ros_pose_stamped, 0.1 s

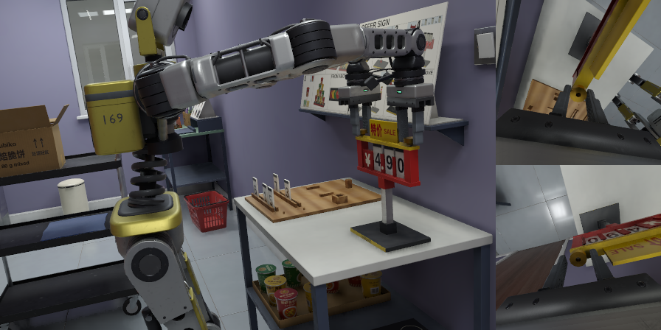R 585 -215 276, 0 0 -100, -6 100 0, 44. L 565 -4 276, 0 0 -100, -94 -34 0, 29. Base. Camera 42 -1142 465, 17 96 -20, 98 -19 -11
right_pose: {position: {x: 0.5855, y: -0.2151, z: 0.2765}, orientation: {x: 0.031, y: -1.000, z: 0.001, w: 0.000}}
right_gripper: {position: 0.0439}
left_pose: {position: {x: 0.5648, y: -0.0040, z: 0.2761}, orientation: {x: -0.818, y: 0.576, z: -0.001, w: 0.002}}
left_gripper: {position: 0.0288}
base: {forward: 0.0000, left: 0.0000, turn_left: 0.000}

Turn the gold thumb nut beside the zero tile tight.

right_pose: {position: {x: 0.5855, y: -0.2152, z: 0.2765}, orientation: {x: 0.031, y: -1.000, z: 0.001, w: -0.001}}
right_gripper: {position: 0.0039}
left_pose: {position: {x: 0.5648, y: -0.0041, z: 0.2757}, orientation: {x: -0.818, y: 0.576, z: -0.001, w: 0.002}}
left_gripper: {position: 0.0188}
